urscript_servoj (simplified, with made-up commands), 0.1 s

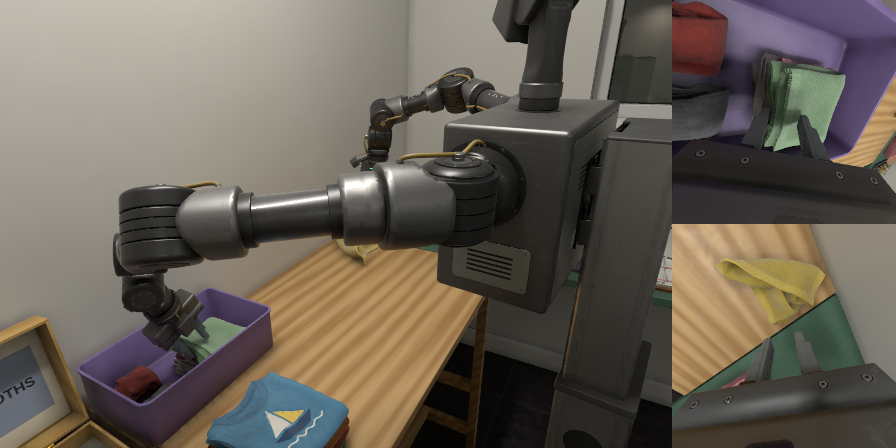R joints 105 34 -126 70 -63 14 -128, 650 -398 186, 13 -4 -99, 96 -24 14, 31. L joints 91 48 -122 75 -42 27 -51, 584 379 86, 8 -42 -90, 6 -90 42, 40. Torso joints 762. Base. Camera -161 784 662, 59 -71 -37, -78 -63 -4
right: servoj([1.8300, 0.5945, -2.1925, 1.2205, -1.1025, 0.2516, -2.2370])
right: rq_move(184)
left: servoj([1.5942, 0.8421, -2.1271, 1.3154, -0.7365, 0.4723, -0.8874])
left: rq_move(163)
set_torso([0.762])
set_base([0.000, 0.000, 0.0000])

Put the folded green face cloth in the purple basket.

left: servoj([1.6108, 0.8500, -2.1396, 1.3159, -0.7543, 0.4640, -0.9016])
